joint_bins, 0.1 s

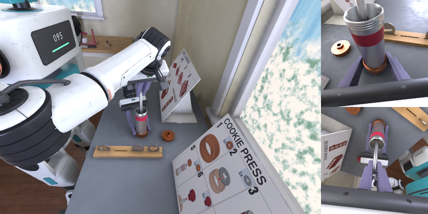R joints 92 31 -82 94 -64 80 -53, 420 -12 1032, -22 46 -86, -90 -44 0, 11. L joints -5 2 -15 114 40 -70 133, 421 -17 821, 38 -72 -57, -88 -47 0, 61. Torso joints 377. Base. Camera 500 -526 1368, 1 79 -61, 100 4 6

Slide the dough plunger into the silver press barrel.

122 128 125 129 123 123 126 0 128 128 128 128 128 128 128 102 128 128 128 128
